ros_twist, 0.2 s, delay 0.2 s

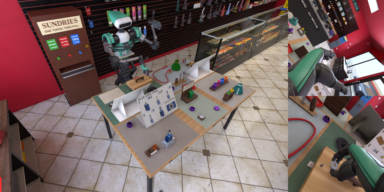R 435 62 98, 3 -1 -100, 100 -3 3, 22, tips 15 27 124, 24 64 126, 6 64 126, -10 41 60, -21 40 55. L 449 180 687, 56 -82 14, -83 -53 18, 96, tips 15 12 123, 21 -106 124, 4 -106 125, -13 -107 122, -28 -104 102. Base. Camera 1751 -943 1136, -62 45 -65, 60 80 -2

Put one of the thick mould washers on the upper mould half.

right_twist: {linear: {x: -0.003, y: 0.000, z: -0.021}, angular: {x: 0.00, y: 0.00, z: 0.00}}
right_gripper: {position: 0.006}
right_thumb: {thumb_x: -0.001, thumb_y: -0.006, thumb_z: 0.004}
right_index: {index_x: 0.000, index_y: 0.000, index_z: 0.000}
right_middle: {middle_x: 0.000, middle_y: 0.000, middle_z: 0.000}
right_ring: {ring_x: 0.000, ring_y: 0.000, ring_z: 0.006}
right_little: {little_x: 0.000, little_y: 0.000, little_z: 0.000}
left_twist: {linear: {x: 0.000, y: 0.000, z: 0.000}, angular: {x: 0.00, y: 0.00, z: 0.00}}
left_gripper: {position: 0.096}
left_thumb: {thumb_x: 0.000, thumb_y: 0.000, thumb_z: 0.000}
left_index: {index_x: 0.000, index_y: 0.000, index_z: 0.000}
left_middle: {middle_x: 0.000, middle_y: 0.000, middle_z: 0.000}
left_ring: {ring_x: 0.000, ring_y: 0.000, ring_z: 0.000}
left_little: {little_x: 0.000, little_y: 0.000, little_z: 0.000}
cmd_vel: {linear: {x: 0.000, y: 0.000}, angular: {z: 0.00}}
